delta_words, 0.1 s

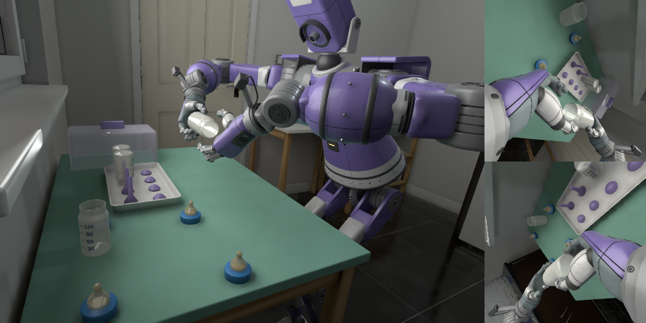R -108 143 765, 49 3 -87, -39 90 -19, 44, tips 15 15 124, 24 74 125, 6 75 125, -11 43 56. L -60 142 670, -46 2 89, 38 -90 22, 71, tips 15 -4 124, 24 -90 125, 6 -90 126, -10 -40 66. Base. Camera 1142, 2 30 95, 100 -7 0

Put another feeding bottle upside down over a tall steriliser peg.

R left 14 down 2 near 1 tipaway 3 ccw 3 tipleft 6 close 15t501514498i499493499m500492498r500500500 L left 15 down 6 near 14 tipnear 6 cw 4 open 1t500500500i500500500m500500500r500500499
